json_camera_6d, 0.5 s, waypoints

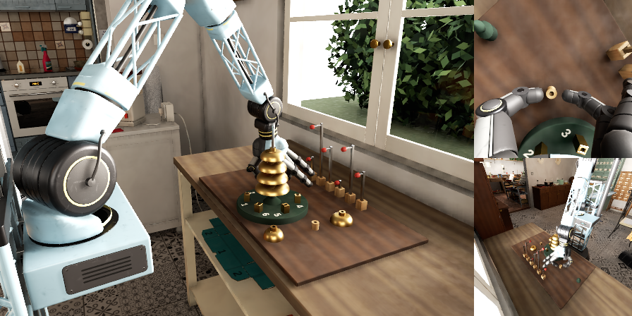R 129 74 1268, 16 83 53, 94 3 -33, 31, tips 0 -29 158, 30 124 157, 0 26 160, -30 125 157. Base. Camera 529, -2 -94 -33
{"arm": {"position": [0.129, 0.074, 1.268], "rotation": [0.290, -0.552, 0.782, 0.944, 0.032, -0.328], "gripper": 0.031, "thumb": [0.000, -0.029, 0.158], "index": [0.030, 0.124, 0.157], "middle": [0.000, 0.026, 0.160], "ring": [-0.030, 0.125, 0.157]}, "base": [0.000, 0.000, 0.000]}

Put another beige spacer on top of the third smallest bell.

{"arm": {"position": [0.129, 0.082, 1.272], "rotation": [0.290, -0.561, 0.775, 0.944, 0.035, -0.328], "gripper": 0.031, "thumb": [0.000, -0.028, 0.158], "index": [0.030, 0.124, 0.158], "middle": [0.000, 0.026, 0.160], "ring": [-0.030, 0.125, 0.157]}, "base": [0.000, 0.000, 0.000]}
